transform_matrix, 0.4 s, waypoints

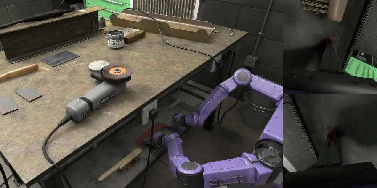R 629 63 406, 82 14 -56, -57 0 -82, 3. L 628 253 403, 82 0 -58, 58 1 82, 3. Camera 79 936 1350, 54 -61 -58, -75 -67 1
right matrix: 0.117 -0.567 0.815 0.629 -0.990 -0.003 0.140 0.063 -0.077 -0.824 -0.562 0.406; gripper: 0.003
left matrix: 0.000 0.575 0.818 0.628 1.000 0.006 -0.004 0.253 -0.008 0.818 -0.575 0.403; gripper: 0.003

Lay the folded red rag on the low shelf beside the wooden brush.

right matrix: 0.107 -0.640 0.761 0.590 -0.991 -0.004 0.136 0.063 -0.084 -0.768 -0.635 0.376; gripper: 0.000
left matrix: -0.003 0.651 0.759 0.588 1.000 0.007 -0.001 0.254 -0.006 0.759 -0.651 0.373; gripper: 0.000
